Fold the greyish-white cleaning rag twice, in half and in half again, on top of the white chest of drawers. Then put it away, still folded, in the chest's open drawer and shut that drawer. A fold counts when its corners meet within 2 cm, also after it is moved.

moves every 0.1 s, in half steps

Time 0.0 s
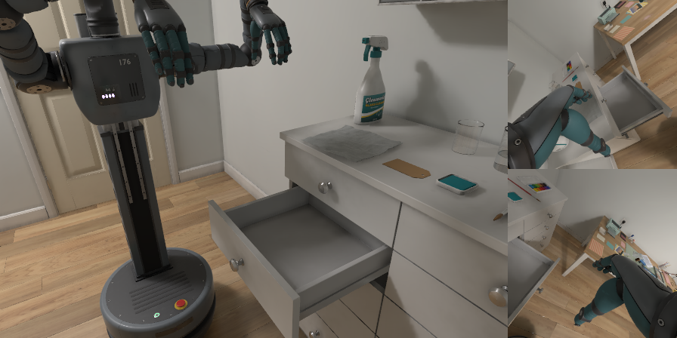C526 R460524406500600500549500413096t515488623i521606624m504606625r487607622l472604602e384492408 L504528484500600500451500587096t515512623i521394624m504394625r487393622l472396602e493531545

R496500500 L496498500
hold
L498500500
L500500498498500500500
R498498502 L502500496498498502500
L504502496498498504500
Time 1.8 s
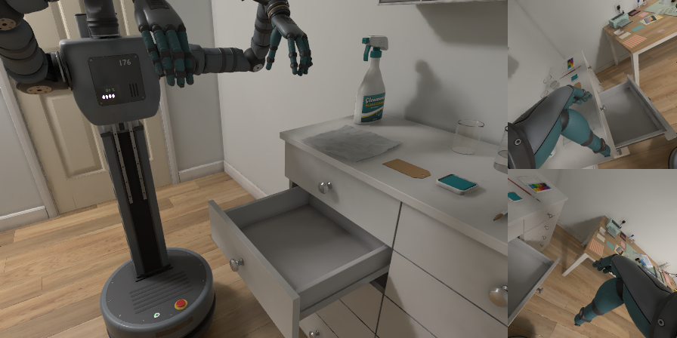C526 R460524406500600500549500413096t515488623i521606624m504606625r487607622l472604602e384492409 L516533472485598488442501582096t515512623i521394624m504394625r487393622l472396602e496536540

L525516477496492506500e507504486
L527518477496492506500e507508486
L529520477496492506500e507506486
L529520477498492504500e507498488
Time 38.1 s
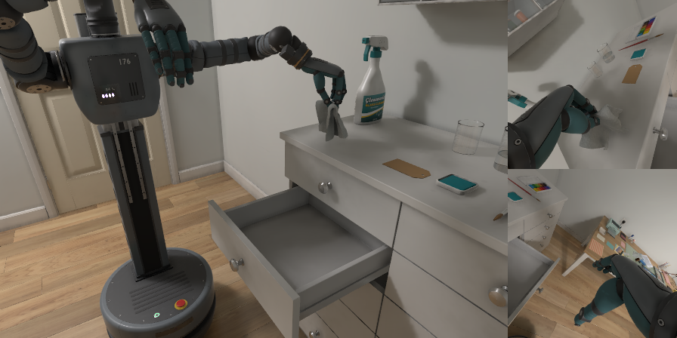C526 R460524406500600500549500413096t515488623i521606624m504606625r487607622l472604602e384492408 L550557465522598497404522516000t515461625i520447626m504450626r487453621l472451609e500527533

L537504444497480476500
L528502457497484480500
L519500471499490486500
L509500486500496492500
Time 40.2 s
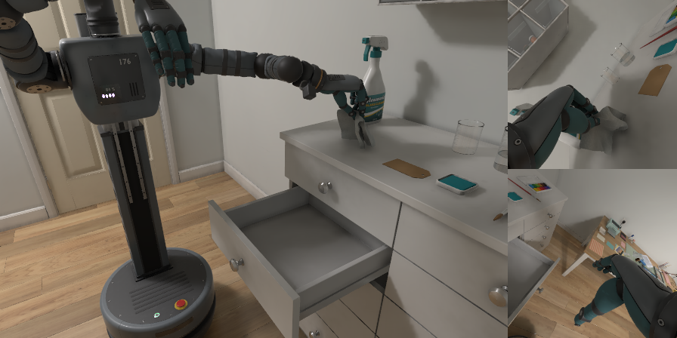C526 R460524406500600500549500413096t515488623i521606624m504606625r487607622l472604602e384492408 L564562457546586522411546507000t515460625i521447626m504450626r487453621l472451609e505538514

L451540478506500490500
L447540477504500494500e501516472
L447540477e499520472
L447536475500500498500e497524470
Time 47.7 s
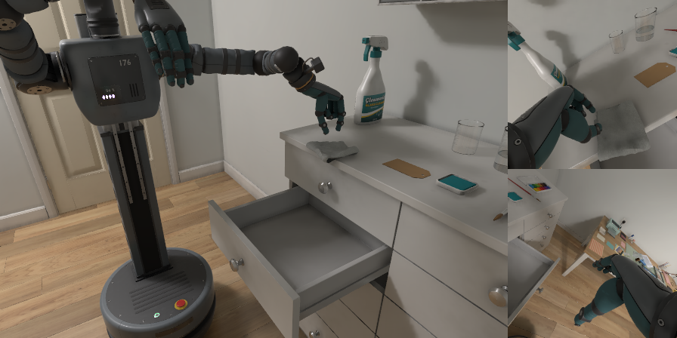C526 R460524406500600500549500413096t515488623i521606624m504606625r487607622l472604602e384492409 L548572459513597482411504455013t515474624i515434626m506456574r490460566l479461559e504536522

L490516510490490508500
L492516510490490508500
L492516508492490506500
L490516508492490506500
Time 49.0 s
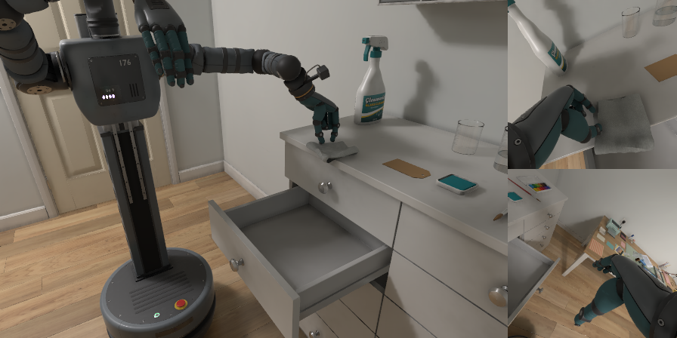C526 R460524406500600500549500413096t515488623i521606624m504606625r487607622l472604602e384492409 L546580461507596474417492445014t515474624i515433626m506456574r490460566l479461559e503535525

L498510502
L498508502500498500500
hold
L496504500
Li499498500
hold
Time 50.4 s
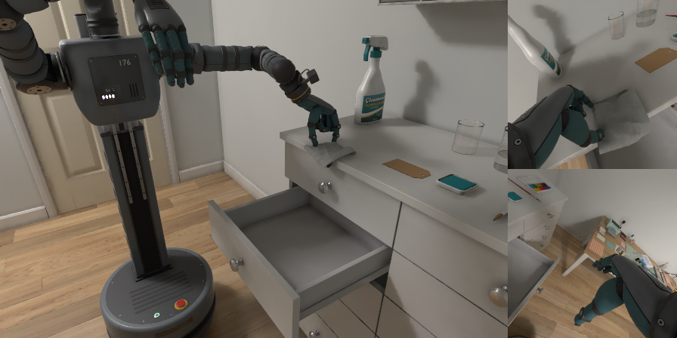C526 R460524406500600500549500413096t515488623i521606624m504606625r487607622l472604602e384492409 L545581461507596475410495458030t516483624i515420625m506456574r490460566l479461559e502533529

Lt502469493i503529494m500500497r500500497l500500497
Lt504458484i506541485m500500497l501500497
Lt503471488i504528489m500500497r500500497
Lt501489496i502510497m500500497r500500497l501499498
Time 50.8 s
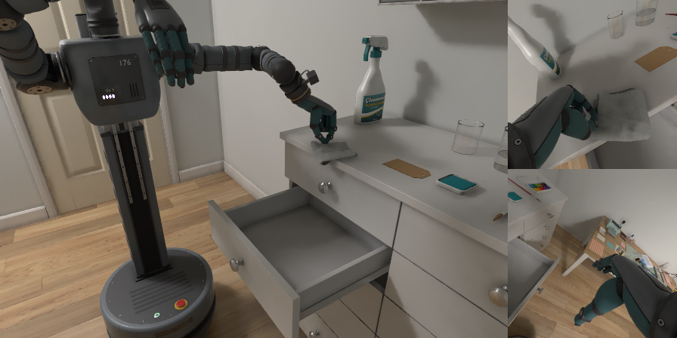C526 R460524406500600500549500413096t515488623i521606624m504606625r487607622l472604602e384492409 L544582461507597475409495458000t517456618i517447620m506456570r491460562l479461556e502533529

Lt498522506i498482506m500500502r500500502l500500502
Lt498526506i498478505m500501504r500500502l500501502
Ll500501503
Lt499513501i499488501m500500502r500500502
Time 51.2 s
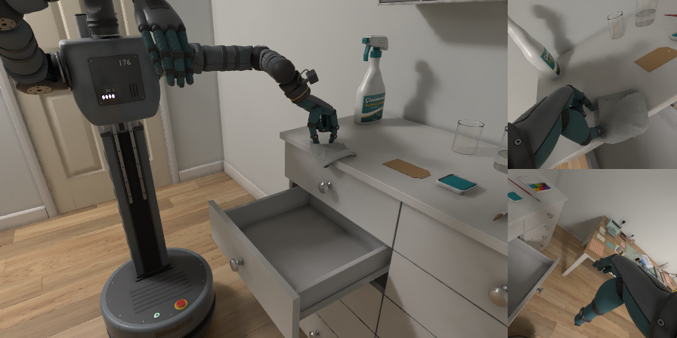C526 R460524406500600500549500413096t515488623i521606624m504606625r487607622l472604602e384492409 L544581461507596475409495458022t515480624i516428625m506457574r491460564l479461558e502533529

Lt499507500i499493500
Li499494501
Lt500502500l500500501
Li499495501
Lt500499500
Lt500498500
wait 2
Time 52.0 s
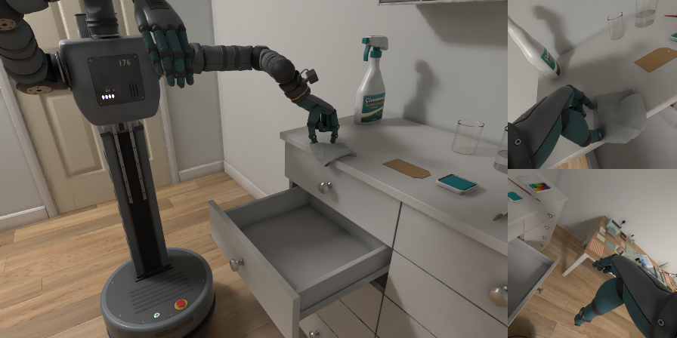C526 R460524406500600500549500413096t515488623i521606624m504606625r487607622l472604602e385492409 L544581461507596475409496458027t515482624i515424626m506457574r491460566l479461560e502533529

Li500497500
L498500502
L496494504
L496486504
L496482504i500501500
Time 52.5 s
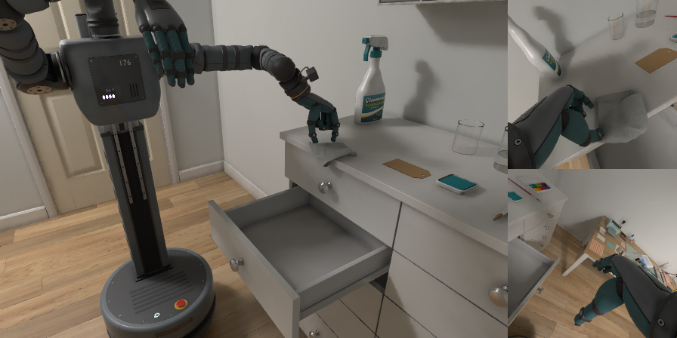C526 R460524406500600500549500413096t515488623i521606624m504606625r487607622l472604602e385492409 L544580462507597475409495458028t515482624i515421626m506457574r491460566l479461560e502533529

L496480504i500503500
L498478506
L498480504
hold
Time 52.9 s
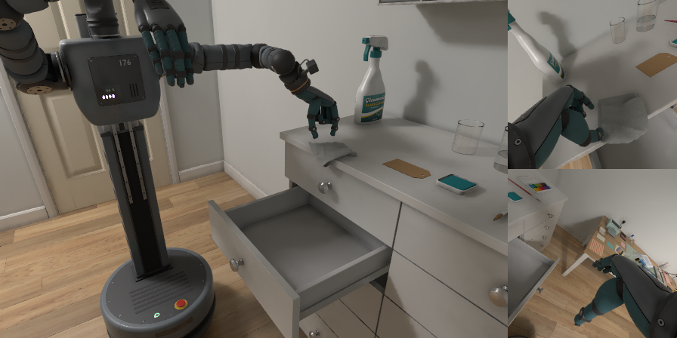C526 R460524406500600500549500413096t515488623i521606624m504606625r487607622l472604602e384492409 L544576462507596475409495458027t515482624i515424626m506457574r491460566l479461560e502531530

L496496502
hold
hold
Lt498513500i506496500m499504504r500506500l502504501
Lt498515500m499499508
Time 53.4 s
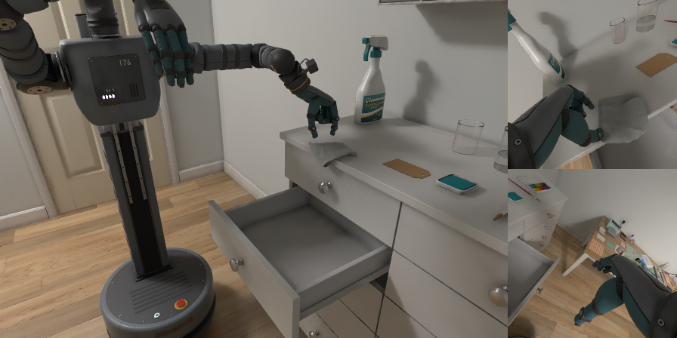C526 R460524406500600500549500413096t515488623i521606624m504606625r487607622l472604602e384492409 L544576463507597475409495458027t515482624i515424626m506457574r491460566l479462560e502531530

Lm500498509r500505501l502503502
Lm500498509r500502501l501502502
Lm500500506l501501501
Lm500501506r500501500
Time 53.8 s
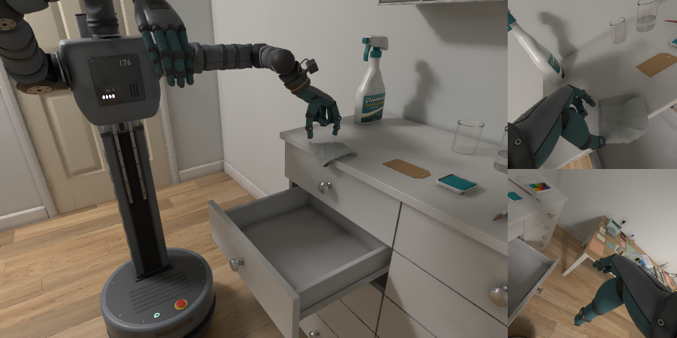C526 R460524406500600500549500413096t515488623i521606624m504606625r487607622l472604602e384492409 L544576463507597475409495458043t513497624i521420626m506457587r491467567l480466562e502531530

Lm500501506
Lm500501506
Lm500500506
Lm500500506
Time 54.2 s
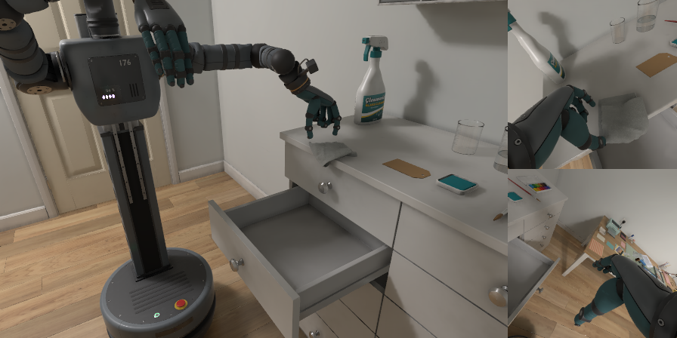C526 R460524406500600500549500413096t515488623i521606624m504606625r487607622l472604602e384492409 L544576463507597475409495458043t513497624i521420626m506458594r491467567l480467562e502531530

Lm500500506
Lm499500506
L498498500500502500500m499499506
L496500496502508500500m500499506
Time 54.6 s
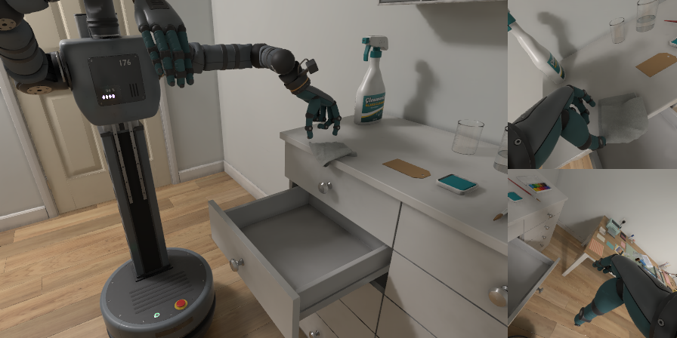C526 R460524406500600500549500413096t515488623i521606624m504606625r487607622l472604602e384492409 L544576462506597475409495459043t513497624i521420626m505458603r491467567l480467562e502531530

L492500494504512500500m500498506
L490502492506516498500m500498506
L490502492508520498500m500498506
L490502492508520498500m500498505
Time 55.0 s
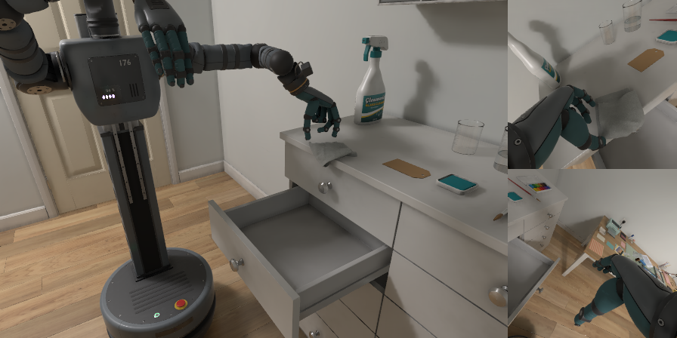C526 R460524406500600500549500413096t515488623i521606624m504606625r487607622l472604602e384492409 L543576461504598479405498470044t513497624i521420626m505455611r491467567l480467562e502531530

L490502490506520498500m500497505
L490502490506518500500m499497505
L492500494506514500500m499497505
L494498496504508500500m499497505
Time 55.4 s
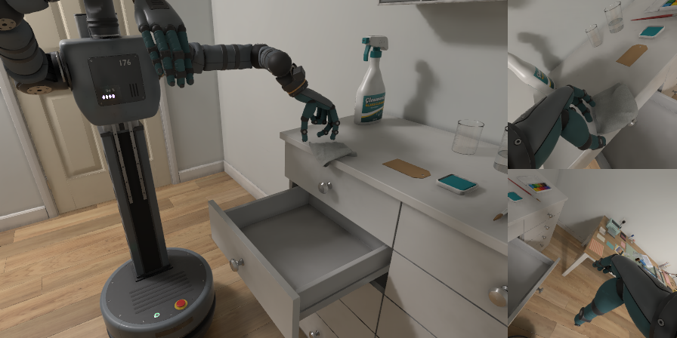C526 R460524406500600500549500413096t515488623i521606624m504606625r487607622l472604602e384492409 L541577459502599483402500483046t513497624i521420626m504451618r491467567l480467562e502532530

Lm500497505
Lm500497505
Lm500496504
L498500502
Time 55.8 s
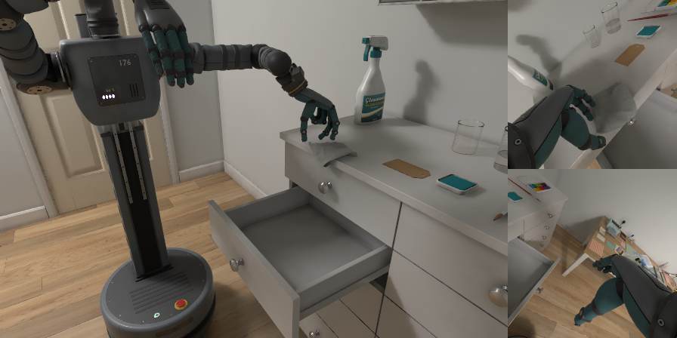C526 R460524406500600500549500413096t515488623i521606624m504606625r487607622l472604602e384492409 L541577459502599484401500484049t513497624i521420626m504446625r491467567l480467562e502532530

L500504502
L502508504
L504510504
L504510502
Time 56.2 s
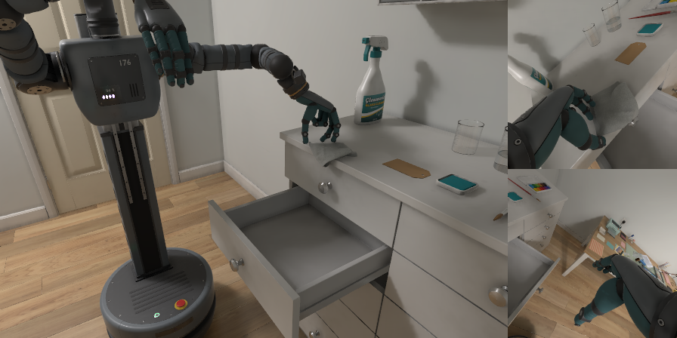C526 R460524406500600500549500413096t515488623i521606624m504606625r487607622l472604602e384492409 L542579459502599484401499484049t513497624i521420626m504445625r491467567l480467562e502532530

hold
L498500500
hold
hold
L498506504486502501500
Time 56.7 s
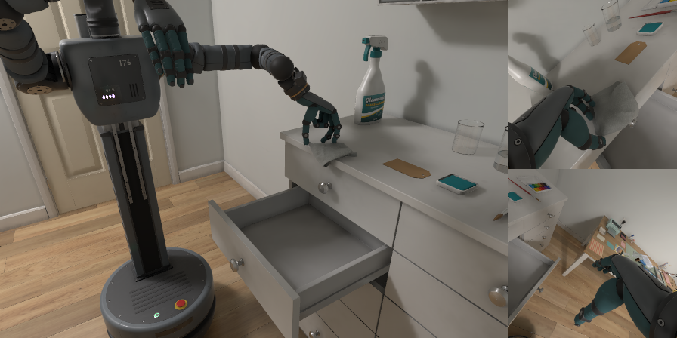C526 R460524406500600500549500413096t515488623i521606624m504606625r487607622l472604602e384492409 L542580459502598482401499484049t513497624i521420626m504445625r491467567l480467562e502532530

L498512504476502501500
L496506504482502503500
L496502502494500502500
hold
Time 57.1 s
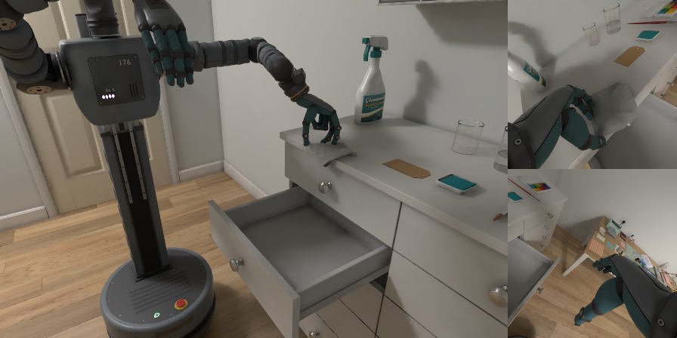C526 R460524406500600500549500413096t515488623i521606624m504606625r487607622l472604602e384492409 L543581460501596472401497485049t513497624i521420626m504446624r491467567l480467562e500527535

hold
L496502500i500492500
Li500487500
hold
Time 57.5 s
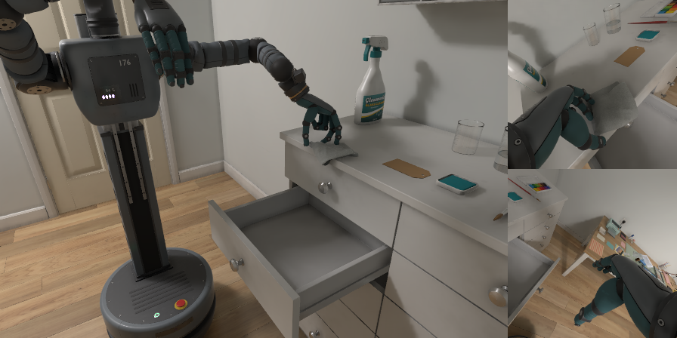C526 R460524406500600500549500413096t515488623i521606624m504606625r487607622l472604602e384492409 L542581460501596472401497485053t513497624i521411626m504446624r491467567l480467562e500527535

hold
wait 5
Li500498501
hold
Li500497500
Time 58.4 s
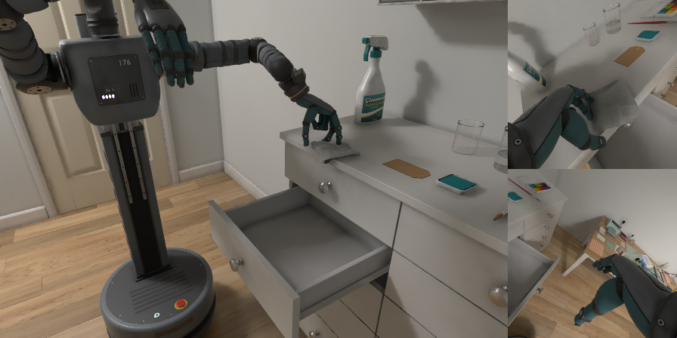C526 R460524406500600500549500413096t515488623i521606624m504606625r487607622l472604602e384492409 L542581459501596472401497485055t513497624i521407627m504446624r491467567l480467562e500527535

L496502500i500494499
hold
hold
Li500496499
hold
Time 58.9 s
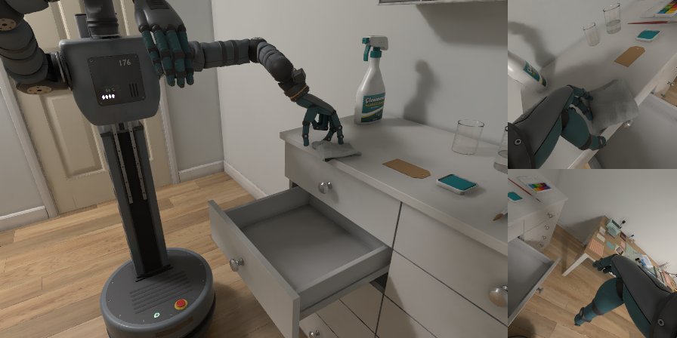C526 R460524406500600500549500413096t515488623i521606624m504606625r487607622l472604602e384492409 L542581459501596472401497485059t513497624i521400625m504446624r491467567l480467562e500527535

Li500497500
hold
hold
hold
hold
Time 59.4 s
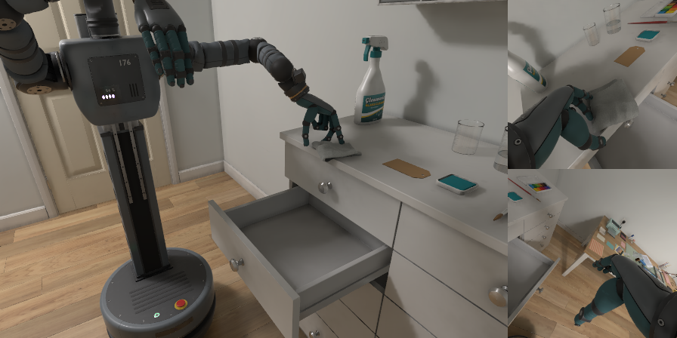C526 R460524406500600500549500413096t515488623i521606624m504606625r487607622l472604602e384492409 L542581459501596472401497485060t513497624i521398626m504446624r491467567l480467562e500527535

L496494500
L496486500500502500500
L494480500502502500500
L492476502504504500500
